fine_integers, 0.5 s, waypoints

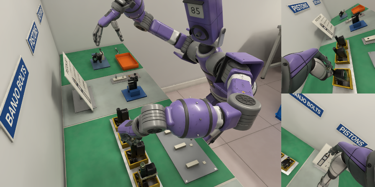R 586 -121 1182, 0 0 -100, 100 0 0, 96, tips 15 -12 123, 21 106 124, 4 106 125, -13 107 122. L 626 287 932, 0 -1 -100, -52 85 -1, 0, tips 19 -39 123, 26 -58 126, 6 -49 122, -10 -43 56. Base. Camera 733 726 1491, -26 -76 -59, -94 35 -4
58612,-12079,118188,22212,22213,7,9600,1493,-1204,12306,2112,10564,12424,394,10632,12533,-1255,10667,12163,62590,28679,93176,-8532,30205,-102,0,1889,-3866,12332,2612,-5784,12634,575,-4936,12223,-1031,-4312,5608,0,0,0

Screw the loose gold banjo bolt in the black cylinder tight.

58618,-12063,118198,22210,22213,8,9600,1492,-1201,12307,2112,10562,12425,393,10631,12533,-1256,10666,12164,62563,28676,93069,-8543,30206,-56,1353,1769,-2997,12354,2529,-6603,12576,591,-5969,12346,-1031,-4216,5809,0,10,0
